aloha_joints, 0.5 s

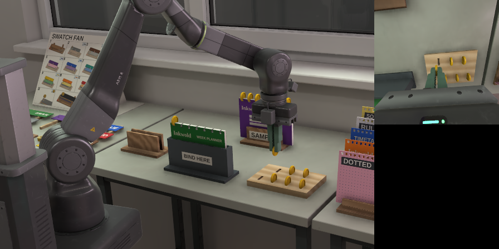R joints 43 40 77 0 62 -32, 408 -416 85, 0 0 -100, -19 -98 0, 4. Torso joints 340. Camera -1072 -891 704, 85 42 -33, 42 -91 -7
[0.752, 0.705, 1.348, -0.002, 1.089, -0.562, 0.04, 0.340]

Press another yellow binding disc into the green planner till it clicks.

[0.656, 0.487, 1.415, -0.001, 1.243, -0.468, 0.00, 0.340]
